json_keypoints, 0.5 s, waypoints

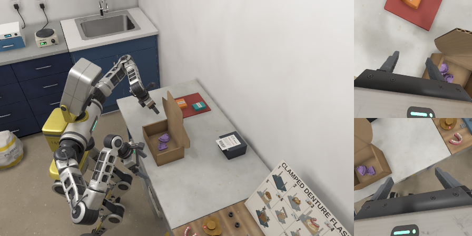R 404 -209 206, 52 13 -85, 24 -97 0, 110. L 362 279 122, 33 27 -90, 63 -78 0, 71. Base. Camera 638 -996 1242, -8 73 -68, 100 10 -1
{"right": {"points": [342.2, -225.1, 307.0, 388.4, -146.2, 205.7, 420.1, -272.3, 205.3]}, "left": {"points": [322.3, 246.2, 230.0, 390.9, 243.9, 121.7, 333.6, 314.3, 121.9]}, "base": [0.0, 0.0, 0.000]}

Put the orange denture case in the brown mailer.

{"right": {"points": [342.0, -225.3, 307.1, 388.3, -146.5, 205.8, 419.8, -272.6, 205.4]}, "left": {"points": [361.6, 363.9, 224.0, 424.5, 349.7, 113.1, 377.5, 427.3, 113.6]}, "base": [0.1, -0.1, 0.000]}
